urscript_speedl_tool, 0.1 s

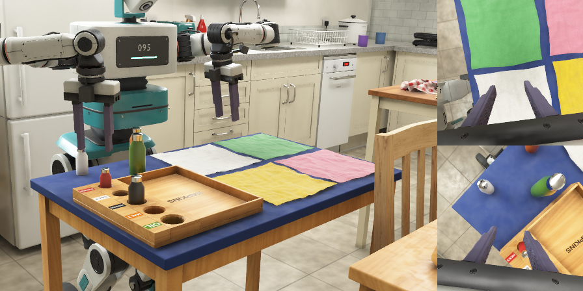R -301 363 1303, 1 100 5, 99 0 -17, 62. L 39 347 1656, 13 99 11, 66 0 -75, 64. Base. Camera 480, 1 26 97, 100 -3 0

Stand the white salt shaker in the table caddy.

speedl(in_tool([0.158, -0.126, 0.015, -0.01, 0.12, -0.08]), a=5) # right
rq_move(132) # right
speedl(in_tool([0.000, 0.000, 0.000, 0.00, 0.00, 0.00]), a=5) # left
rq_move(128) # left
set_base([0.000, 0.000, 0.00])
